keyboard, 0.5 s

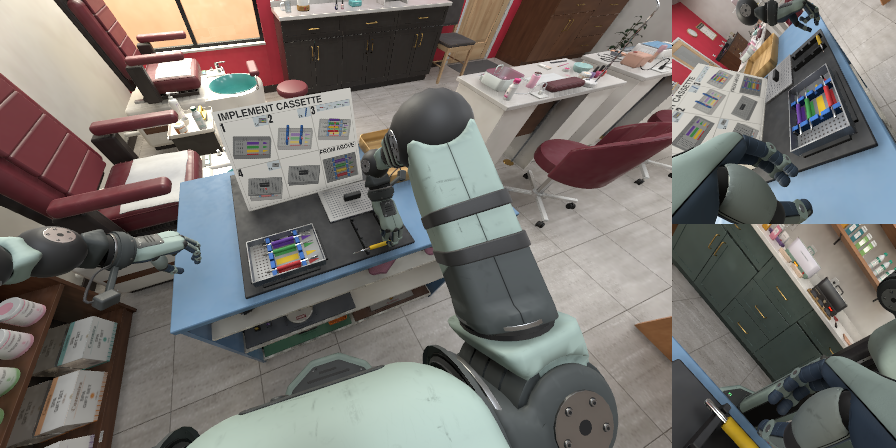R 146 517 335, 3 99 -11, 33 -11 -94, 14, tips 12 25 105, 20 52 105, 5 53 105, -8 34 55. L -328 452 221, 0 100 0, -64 0 -77, 22, tips 12 -22 105, 20 -57 105, 6 -57 106, -8 -34 55. Base. Camera 595, 0 81 59, 100 0 0

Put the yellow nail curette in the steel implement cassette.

R> a5 f13 w5 z3 index 0 1 0 middle 0 1 0
